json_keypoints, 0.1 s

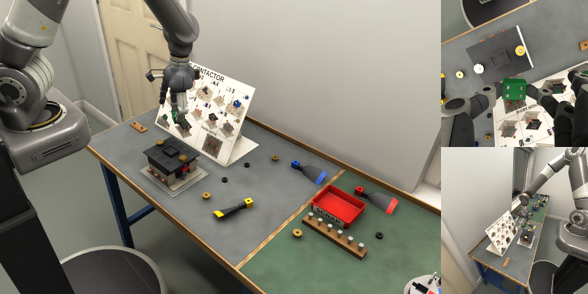R 460 -38 220, -10 8 -99, 38 92 3, 34, tips 0 -30 175, 30 96 176, 0 27 178, -30 95 176. Base. Camera -90 -890 831, 52 60 -60, 75 -66 -1
{"arm": {"points": [472.6, -47.7, 338.8, 450.2, -63.2, 218.9, 470.6, -13.7, 220.6], "thumb": [0.0, -29.9, 175.3], "index": [30.3, 95.9, 176.2], "middle": [0.0, 27.0, 177.6], "ring": [-30.3, 94.8, 176.3]}, "base": [0.0, 0.0, 0.000]}

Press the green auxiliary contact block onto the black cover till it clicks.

{"arm": {"points": [441.1, -55.4, 302.5, 424.0, -70.2, 183.0, 427.5, -31.4, 184.0], "thumb": [0.0, -12.1, 169.7], "index": [30.3, 95.8, 176.2], "middle": [0.0, -1.2, 166.6], "ring": [-30.3, 94.8, 176.0]}}
